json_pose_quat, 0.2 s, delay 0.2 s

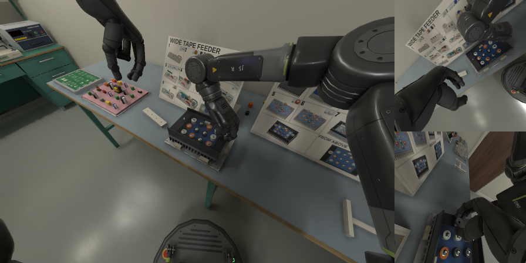R 449 -63 93, 0 0 -100, -71 -71 0, 19, tips 11 30 124, 26 63 125, 6 66 126, -10 43 56, -22 42 51. L 441 200 302, -36 23 -91, -82 40 42, 23, tips 15 -28 124, 23 -66 125, 7 -66 126, -10 -41 66, -21 -40 59. Base. Head 4 42. Camera 148 7 455, 64 5 -77, 7 -100 -1
{"right": {"position": [0.449, -0.063, 0.093], "rotation": [0.001, 0.924, -0.382, -0.002], "gripper": 0.019, "thumb": [0.011, 0.030, 0.124], "index": [0.026, 0.063, 0.125], "middle": [0.006, 0.066, 0.126], "ring": [-0.010, 0.043, 0.056], "little": [-0.022, 0.042, 0.051]}, "left": {"position": [0.441, 0.200, 0.302], "rotation": [0.093, 0.513, -0.831, -0.196], "gripper": 0.023, "thumb": [0.015, -0.028, 0.124], "index": [0.023, -0.066, 0.125], "middle": [0.007, -0.066, 0.126], "ring": [-0.010, -0.041, 0.066], "little": [-0.021, -0.040, 0.059]}, "base": [0.000, 0.000, 0.000], "head": [0.071, 0.732]}

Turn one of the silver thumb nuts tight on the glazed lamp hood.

{"right": {"position": [0.447, -0.062, 0.093], "rotation": [0.001, 0.993, -0.118, -0.003], "gripper": 0.031, "thumb": [0.013, 0.023, 0.124], "index": [0.025, 0.071, 0.125], "middle": [0.006, 0.073, 0.125], "ring": [-0.010, 0.043, 0.059], "little": [-0.022, 0.041, 0.054]}, "left": {"position": [0.441, 0.201, 0.302], "middle": [0.007, -0.065, 0.125]}}
